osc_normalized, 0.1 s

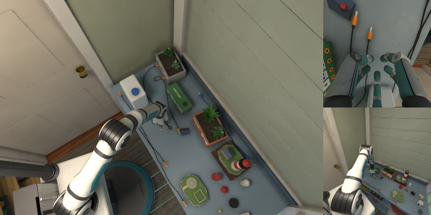R 534 337 88, -1 -3 -100, -84 54 -1, 35, tips 0 -25 146, 25 -8 146, 15 21 147, -15 21 146, -24 -8 147. Base. Camera 473 -34 1474, 7 32 -95, 95 -32 -4

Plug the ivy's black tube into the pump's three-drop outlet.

[0.054, -0.074, 0.000, -0.054, 0.003, 0.151, 0.55, 0.000, 0.000, 0.000, 0.000, 0.000, 0.000, 0.000, 0.000, 0.000, 0.000, 0.000, 0.000, 0.000, 0.000, 0.000, 0.000, 0.000, 0.000]
